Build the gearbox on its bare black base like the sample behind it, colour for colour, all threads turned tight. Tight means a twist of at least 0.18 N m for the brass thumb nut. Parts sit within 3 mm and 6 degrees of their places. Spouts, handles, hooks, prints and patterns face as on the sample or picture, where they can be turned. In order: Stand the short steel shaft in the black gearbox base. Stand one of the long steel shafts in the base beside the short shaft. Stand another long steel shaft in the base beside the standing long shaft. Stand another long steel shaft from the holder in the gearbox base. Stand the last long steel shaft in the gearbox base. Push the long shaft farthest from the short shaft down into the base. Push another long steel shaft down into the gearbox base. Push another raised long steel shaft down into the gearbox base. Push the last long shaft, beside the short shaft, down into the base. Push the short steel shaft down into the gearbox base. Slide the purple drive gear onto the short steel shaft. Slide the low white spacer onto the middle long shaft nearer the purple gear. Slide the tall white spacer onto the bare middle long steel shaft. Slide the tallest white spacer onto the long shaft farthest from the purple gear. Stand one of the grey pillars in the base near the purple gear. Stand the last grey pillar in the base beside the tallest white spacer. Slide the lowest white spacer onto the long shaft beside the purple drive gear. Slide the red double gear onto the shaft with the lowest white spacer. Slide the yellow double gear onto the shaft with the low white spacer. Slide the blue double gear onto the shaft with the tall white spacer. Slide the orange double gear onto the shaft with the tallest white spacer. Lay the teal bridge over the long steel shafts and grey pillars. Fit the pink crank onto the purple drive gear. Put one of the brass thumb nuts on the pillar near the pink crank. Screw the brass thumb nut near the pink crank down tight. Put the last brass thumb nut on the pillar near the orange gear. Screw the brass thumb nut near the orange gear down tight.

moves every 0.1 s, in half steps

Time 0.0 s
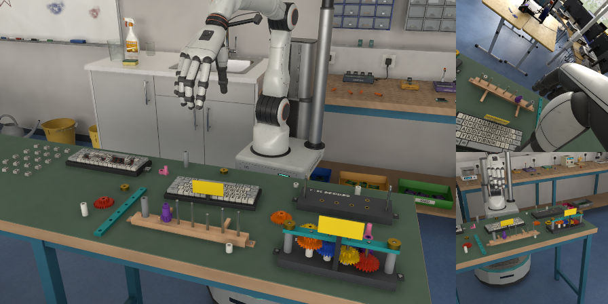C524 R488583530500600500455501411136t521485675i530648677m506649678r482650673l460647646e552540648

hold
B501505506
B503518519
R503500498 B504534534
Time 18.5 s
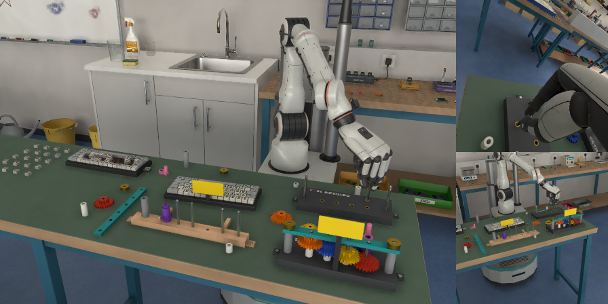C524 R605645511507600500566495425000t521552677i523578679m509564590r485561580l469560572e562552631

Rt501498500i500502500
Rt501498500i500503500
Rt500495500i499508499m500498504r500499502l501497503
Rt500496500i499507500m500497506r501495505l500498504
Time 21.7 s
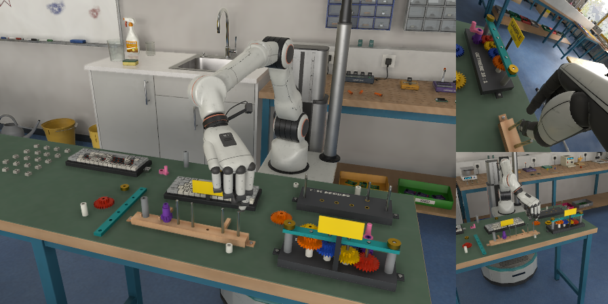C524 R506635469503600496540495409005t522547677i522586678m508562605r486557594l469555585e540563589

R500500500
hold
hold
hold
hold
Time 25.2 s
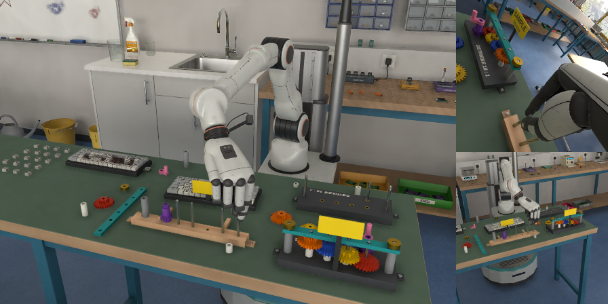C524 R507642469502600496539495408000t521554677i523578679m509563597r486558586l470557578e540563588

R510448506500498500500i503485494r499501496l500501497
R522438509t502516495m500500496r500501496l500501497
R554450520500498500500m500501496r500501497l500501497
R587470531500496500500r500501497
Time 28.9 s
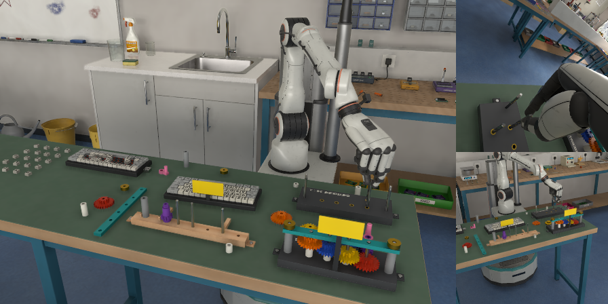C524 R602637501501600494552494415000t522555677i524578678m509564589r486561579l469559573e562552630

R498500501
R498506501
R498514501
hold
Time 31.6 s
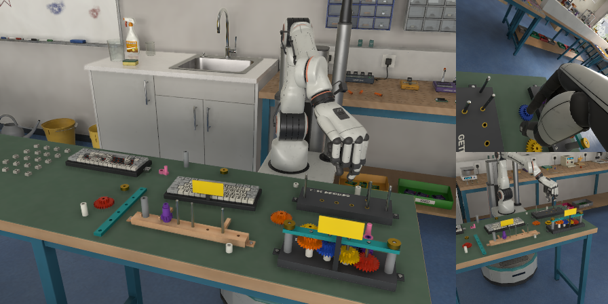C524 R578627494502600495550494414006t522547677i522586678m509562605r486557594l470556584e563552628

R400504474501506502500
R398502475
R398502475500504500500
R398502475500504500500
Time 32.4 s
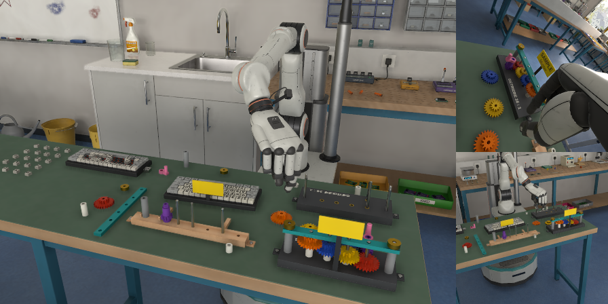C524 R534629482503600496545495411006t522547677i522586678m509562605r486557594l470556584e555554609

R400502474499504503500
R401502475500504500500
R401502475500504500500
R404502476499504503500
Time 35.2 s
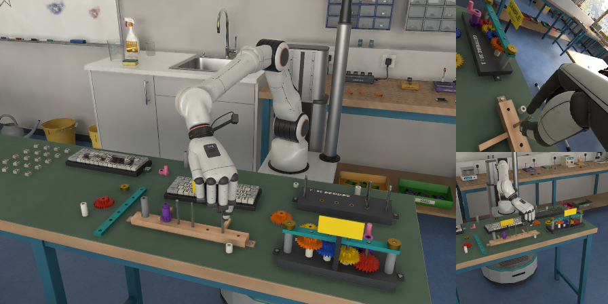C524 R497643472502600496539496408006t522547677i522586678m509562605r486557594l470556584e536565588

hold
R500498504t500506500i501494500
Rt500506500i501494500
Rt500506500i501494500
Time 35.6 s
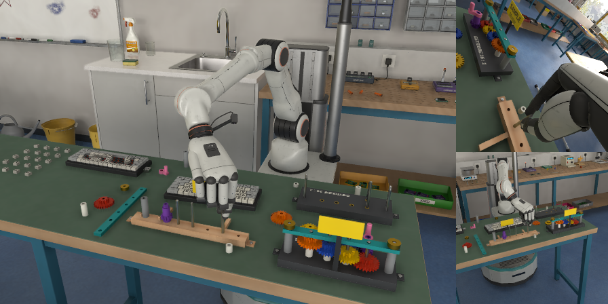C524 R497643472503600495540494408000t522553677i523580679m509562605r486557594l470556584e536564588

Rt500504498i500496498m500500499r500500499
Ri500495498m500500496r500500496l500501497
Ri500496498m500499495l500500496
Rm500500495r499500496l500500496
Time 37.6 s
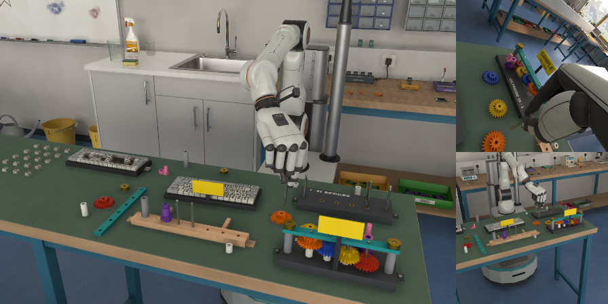C524 R543628488502600495538495408000t521555676i524578678m509564589r485561579l469559572e559552617

R605494537500502500500
R605494537
R603494536
R601494537501500497500
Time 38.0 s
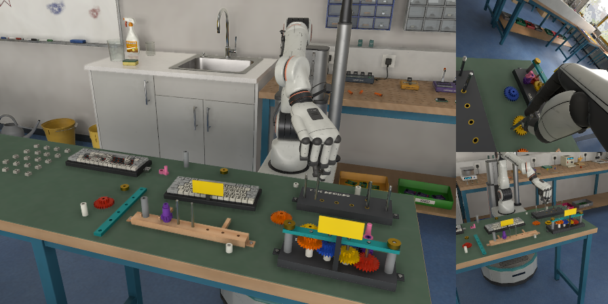C524 R566627496501600495537495407000t521555676i524578678m509564589r485561579l469559572e563552630

R603494536
R596498533
R587506531501500497500
R563518523
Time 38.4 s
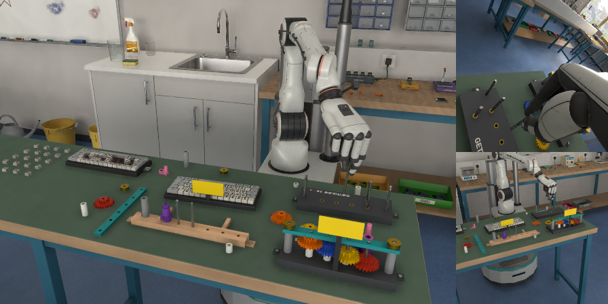C524 R587628503501600495537495407000t521555676i524578678m509564589r485561579l469559572e562553638

R536524514
R516518505
R504506503t503514496
hold
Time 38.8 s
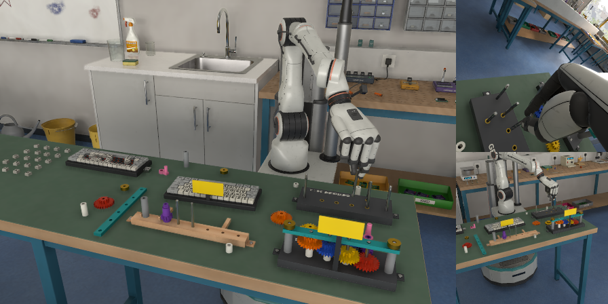C524 R593631505502600495537495407000t522555676i524578678m509564589r485561579l469559572e561553639

hold
hold
hold
R496498500
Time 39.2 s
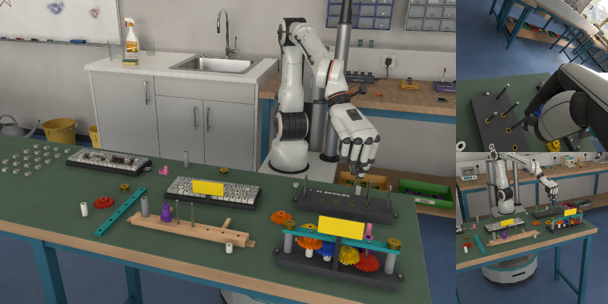C524 R592631505502600495537495407000t522555677i524578679m509564589r485561579l469559572e561553639

hold
hold
hold
R497522499
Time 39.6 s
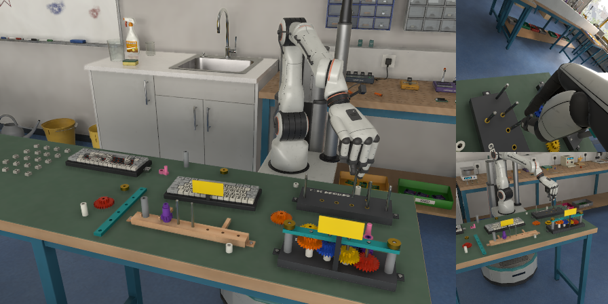C524 R592632505502600495537495407000t522555677i524578679m509564589r485561579l469559572e561553639

R495542498502502499500
R496534500
hold
hold
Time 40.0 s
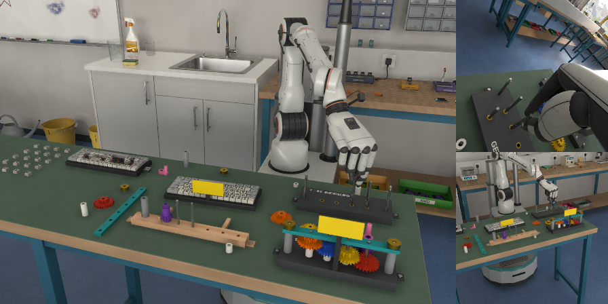C524 R592637505502600496536496407000t522555677i524578679m509564589r485561579l469559572e561553637

hold
R500500500
R500502500500498500500
R500506500
R498510501
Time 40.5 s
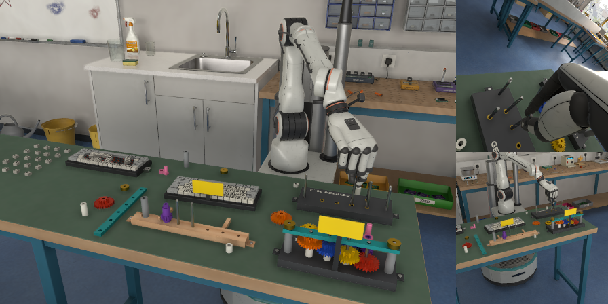C524 R592638504502600496537496407000t522555677i524578679m509564589r485561579l469559572e561553636

R499508503
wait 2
Rt504514496
R499506503
R499500503
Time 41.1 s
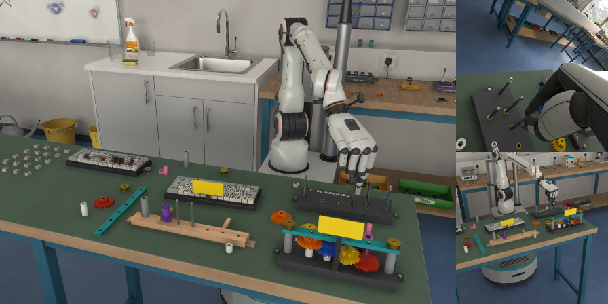C524 R592638504502600496537495407000t522555677i524578679m509564589r485561579l469559572e561553637

R499494503
hold
R498496501499500498500
hold
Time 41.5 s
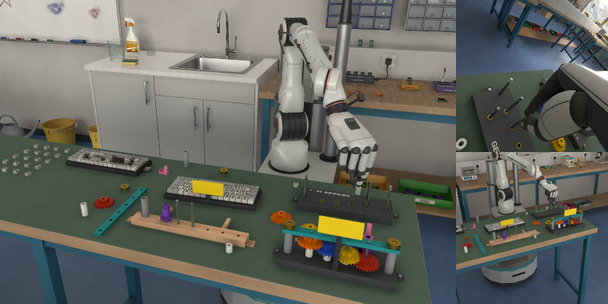C524 R592638505503600496537495407000t523555677i524578679m509564589r485561579l469559572e561553637

hold
R498500501
R496502502
R496506502
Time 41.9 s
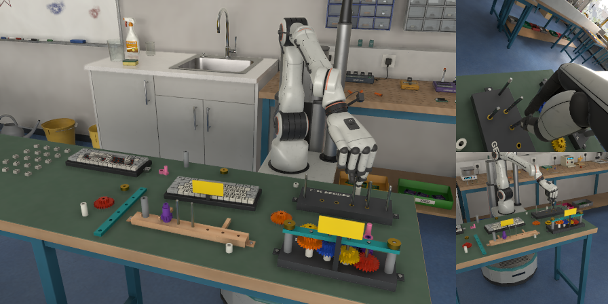C524 R592638505503600496537495407000t523555677i524578679m509564589r485561579l469559572e561553637

R496510502
R498510501502502499500
hold
hold
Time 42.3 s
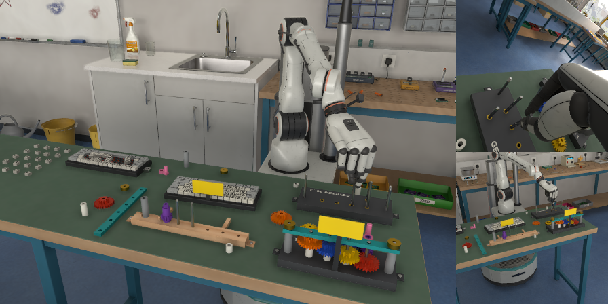C524 R591638504503600496536495407000t523555677i524578679m509564589r485561579l469559572e561553637

hold
R500490504501500502500
R500472504499500503500
R501464502
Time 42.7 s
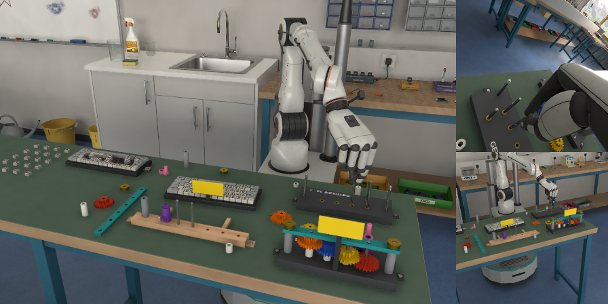C524 R592635505502600496536495407000t523555677i524578679m509564589r485561579l469559572e561553638

R499468503
R499482503
hold
hold
hold
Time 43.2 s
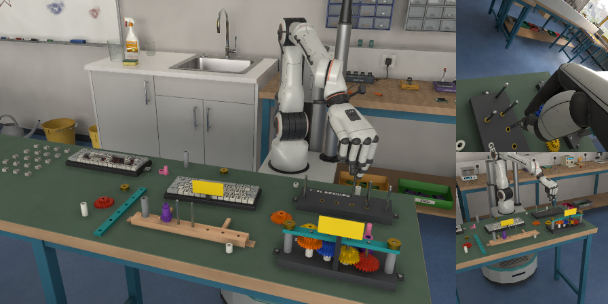C524 R592632505502600496536495407000t523555677i524578679m509564589r485561579l469559572e561553639

R499520498503498501500
R500540496505498502500
R498534496
hold
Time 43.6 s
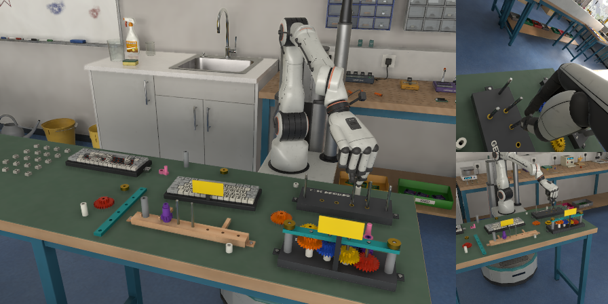C524 R592638504501600499537498407000t523555677i524578679m509564589r485561579l469559572e561552635

R499496503500500500500t502514495i501485494
hold
hold
R498506501
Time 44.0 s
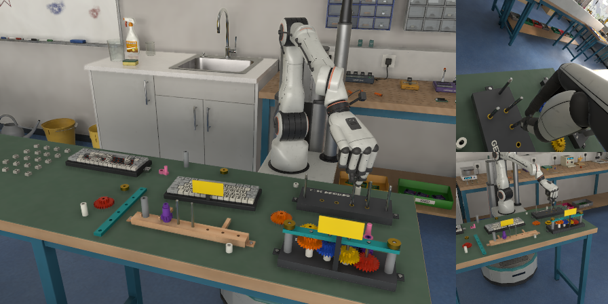C524 R592637505501600499537498407000t523554677i523577678m509564589r485561579l469559572e561552635

R498512501
R498510501
hold
hold
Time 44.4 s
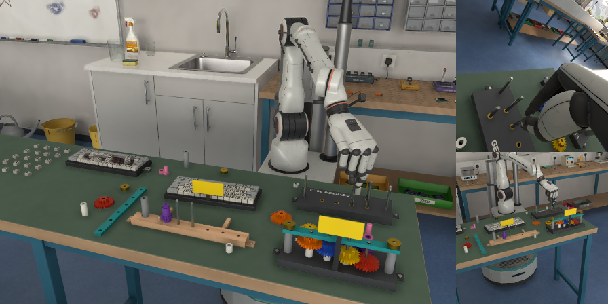C524 R592638504501600498537498407000t523555677i523577678m509564589r485561579l469559572e561552635

R499500503
R499494503
hold
hold
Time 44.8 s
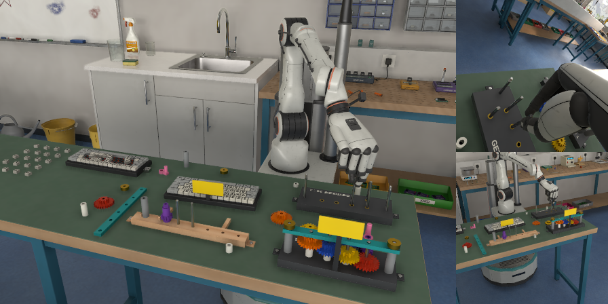C524 R592638505501600499537498407000t523554677i523577678m509564589r485561579l469559572e561552635

hold
R500504500498502501500t501514496
R500510500
R498508501
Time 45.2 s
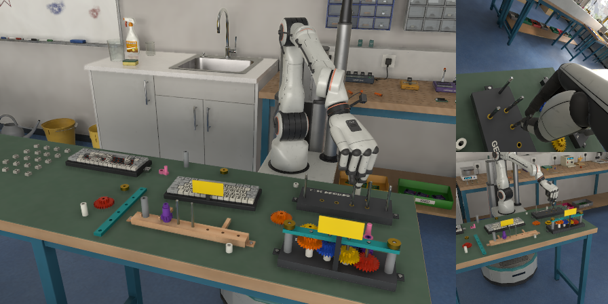C524 R592639504501600498536498407000t523554677i523577678m509564589r485561579l469559572e561552635

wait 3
Rt500507498i501493498
Rt500499500i500499500
Ri500501500
Rt500498500i500501500
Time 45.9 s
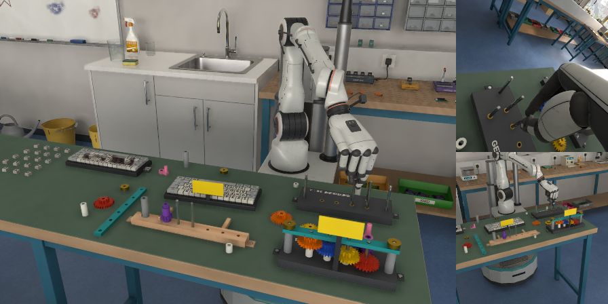C524 R592639504501600498536498407000t522552677i523579678m509564589r485561579l469559572e561552635

Ri500502500
Rt500498500i499503500
Rt500495500i499507500m500499506r500498505l501498503
Ri499505500l501496505
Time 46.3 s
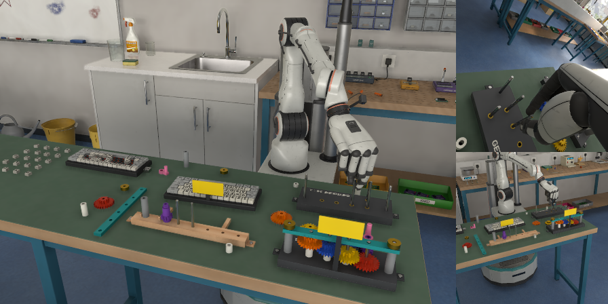C524 R592639504501600498536498407003t522549677i522584678m510563593r486560582l469558574e561552635

Rt499497500m500496507r500497509l501498507
Ri500501500m499499508r500499506l501499504
Rm499500507r500500505l501500503
Rm499502505r500500503l500500502
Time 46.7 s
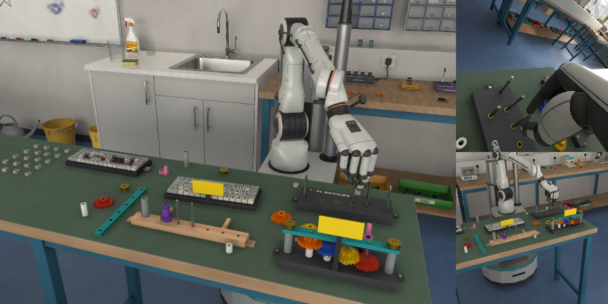C524 R592639504501600498536498407005t521547677i522586678m509561602r486558590l470556580e561552635

R498486501m500500503r500500503l500500502
R498460501m500500503r500500503l500500502
R481444498r500499502l501500503
R452444493500502500500r500499502
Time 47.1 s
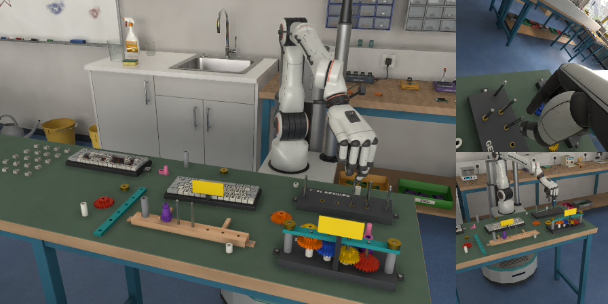C524 R589631504501600498536498407005t521547677i522586678m509561605r486558593l469556584e561553637

R423460484
R403482479500502500500
R393500477500504500500
R391504478500504500500
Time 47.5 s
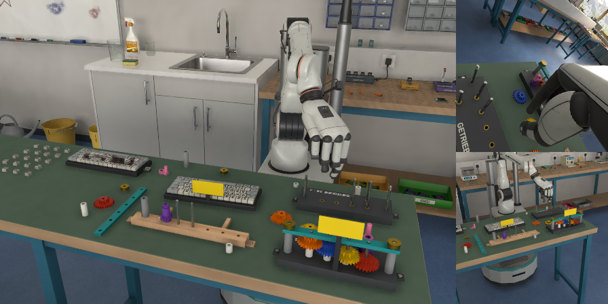C524 R568627499502600497534497406005t521547677i522586678m509561605r486557594l470556584e563552634

R389502479500504500500
R389502479498504501500
R394504479499504503500
R393504477501506502500
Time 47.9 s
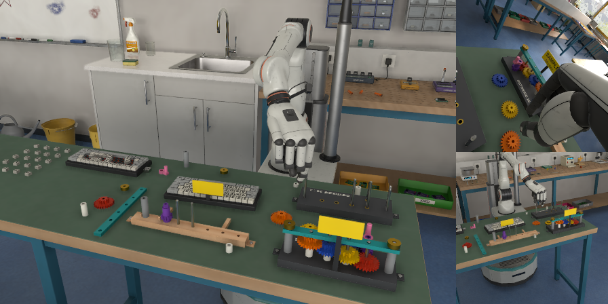C524 R544628494502600497531497405005t521547677i522586678m509561605r486557594l470556584e562552625

R390502476
R391502478498504501500
R394502479498504501500
R394502479499504503500
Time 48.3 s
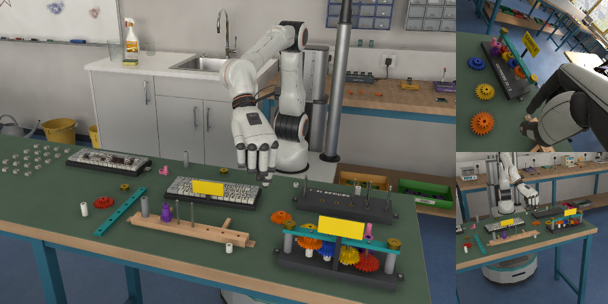C524 R520629489503600497529496404005t521547677i522586678m509561605r486557594l470556584e556553613

R393504477499504503500
R394504479499504503500
R392502480498504501500
R392500480498506501500
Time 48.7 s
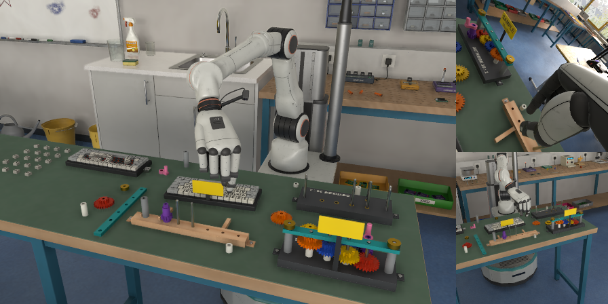C524 R496630484503600496526496403005t521547677i522586678m509561605r486557594l470556584e545557601

R396504480
R405508480499504503500
R423516484
R451526491496502502500
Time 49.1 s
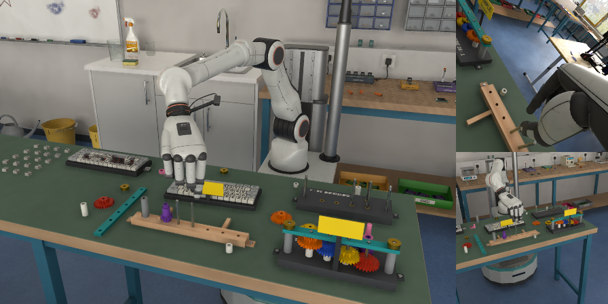C524 R477633479502600496524496403005t521547677i522586678m509561605r486557594l470556584e532564591

R474524497
R491510500
hold
hold
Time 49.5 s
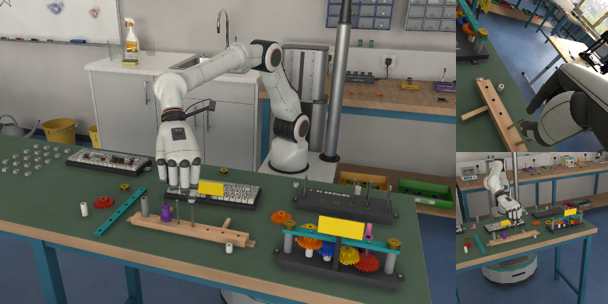C524 R475635479502600495523495403005t521547677i522586678m509561605r486557594l470556584e530566590

hold
R503498501
R505498502
hold
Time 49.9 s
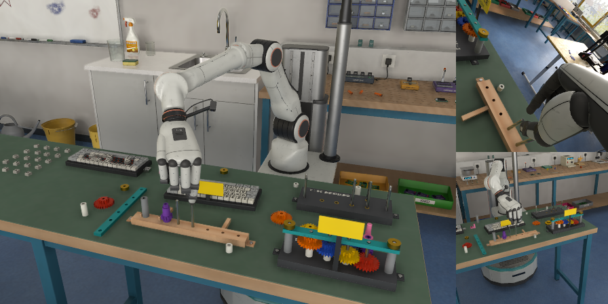C524 R475635479501600495523495403005t521547677i522586678m509561605r486557594l470556584e531565590

hold
hold
R503516501
R503534501
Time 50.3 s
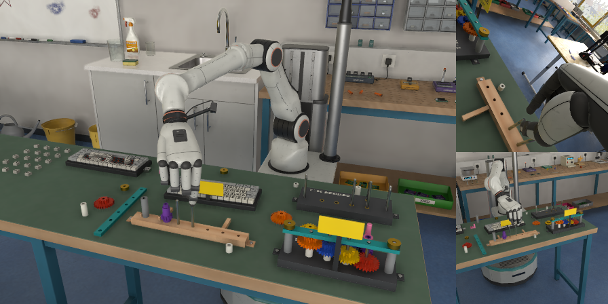C524 R476638479502600495523495403005t521547677i522586678m509561605r486557594l470556584e531565590

R503538501
R501526502500502500500
R501514502
R501502502
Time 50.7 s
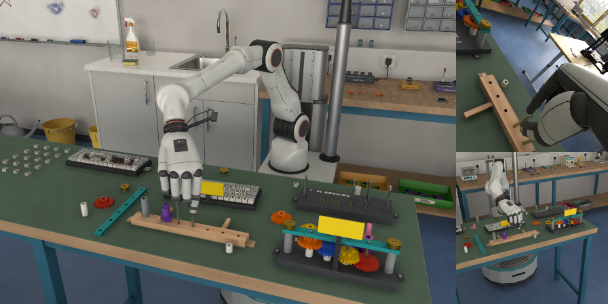C524 R476643479502600495522495403005t521547677i522586678m509561605r486557594l470556584e531566590

hold
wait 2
R501498502501498502500t500504500i500497500
Rt500506500i500494500
Rt500506500
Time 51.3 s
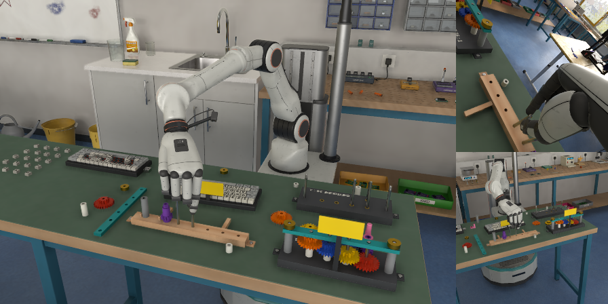C524 R476643479501600496523496403000t521551677i522581679m509561605r486557594l470556584e531566590

Rt500506500i501494500
Rt500506500i501494500
Rt500502499i500497499
Rt500504498i500495498m500500497r500500497l500500498
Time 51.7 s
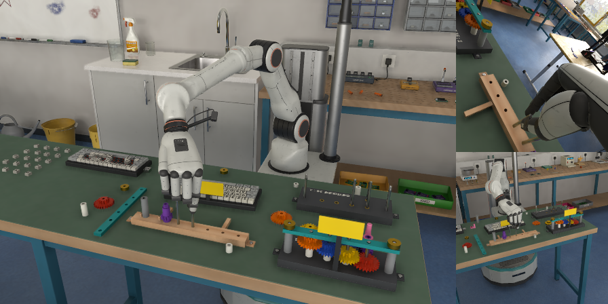C524 R476643479501600496523496403000t521553678i523579679m509561605r486557594l470556584e531566590

Ri501496498m500500496r500500496l501500496
Rm500500495r500500496
Rm500500496r500501496l501501497
Rm500500496r500501497l500501497
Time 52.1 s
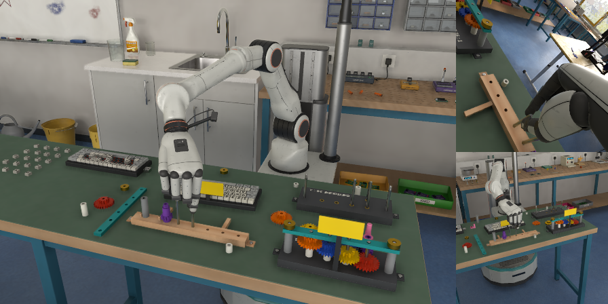C524 R476643479501600496523496403000t521554677i523579678m509562599r486558588l470557580e531566590

hold
hold
R502484504t501508498i501493498r500501499
R502468504t502513496i502488496m500501497r500501497l500501498
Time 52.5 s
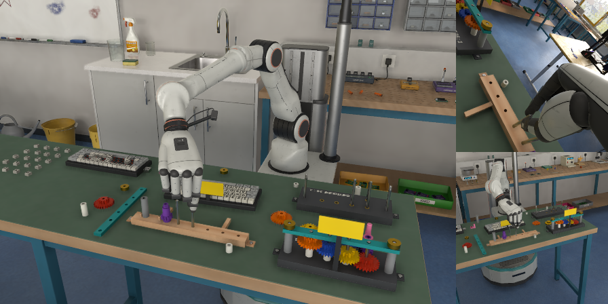C524 R476641479501600496523495403000t521554677i523579678m509562597r486558587l470557578e531565590

R507448505t502515495i502486495m500500496r500501496l500501497
R520438508t502515495i502485495m500500496r499501496l501501497
R554448515500498500500m500500496r499501496l500501497
R586470525500496500500m500501496l500501497
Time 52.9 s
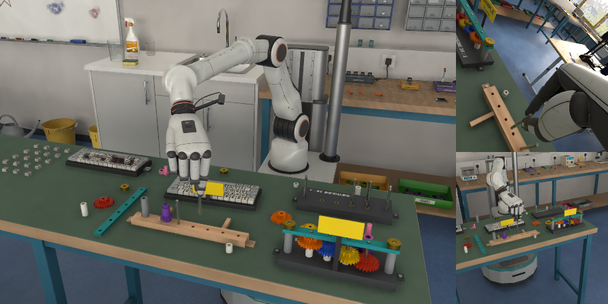C524 R484631481501600495524495403000t522555677i523578678m509563592r486559582l469559574e535562594

R605486528500496500500r500502497
R606492530500496500500
R606494530502496499500m500501498
R604494529501496497500
